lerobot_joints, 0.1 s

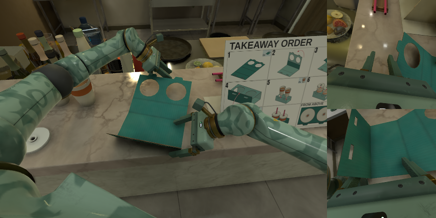R joints 68 21 -87 99 -98 52 -55, 362 100 16, -19 74 -64, 97 26 1, 110. L joints 67 39 -58 60 -97 77 -84, 619 233 53, 27 -66 -70, -93 -36 -2, 36. Torso joints 431. Base. Head 24 49. Camera 106 31 457, 60 27 -75, 40 -91 0
{"right_j1.pos": 67.9, "right_j2.pos": 21.4, "right_j3.pos": -87.2, "right_j4.pos": 98.7, "right_j5.pos": -98.2, "right_j6.pos": 51.6, "right_j7.pos": -54.8, "right_grip.pos": 100, "left_j1.pos": 66.8, "left_j2.pos": 39.1, "left_j3.pos": -58.3, "left_j4.pos": 59.8, "left_j5.pos": -97.4, "left_j6.pos": 77.4, "left_j7.pos": -84.4, "left_grip.pos": 33, "t1.pos": 430.9, "forward.pos": 0.0, "left.pos": 0.0, "turn_left.pos": 0.0, "pan.pos": 23.9, "tilt.pos": 49.1}

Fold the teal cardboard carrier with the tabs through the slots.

{"right_j1.pos": 67.5, "right_j2.pos": 20.0, "right_j3.pos": -88.1, "right_j4.pos": 95.5, "right_j5.pos": -96.6, "right_j6.pos": 53.7, "right_j7.pos": -55.7, "right_grip.pos": 100, "left_j1.pos": 66.5, "left_j2.pos": 42.4, "left_j3.pos": -57.9, "left_j4.pos": 66.8, "left_j5.pos": -97.8, "left_j6.pos": 77.4, "left_j7.pos": -79.9, "left_grip.pos": 33, "t1.pos": 430.1, "forward.pos": 0.0, "left.pos": 0.0, "turn_left.pos": 0.0, "pan.pos": 23.8, "tilt.pos": 49.1}
